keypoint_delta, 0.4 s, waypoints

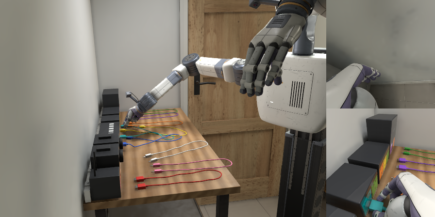R -223 509 1400, -57 81 -9, -15 1 99, 9, tips 12 29 124, 15 62 126, 6 45 63, -10 43 56, -22 42 51. L 201 118 547, 0 100 0, 77 0 64, 96, tips 15 12 123, 21 -106 124, 4 -106 125, -13 -107 122, -28 -104 102. Base. Camera 551, -1 29 96, 100 2 0

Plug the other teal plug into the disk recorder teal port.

R496502498502500491499500510t503495500i499508499m500500506r500498503l501497504 L498501500500499499500500499 B500500500
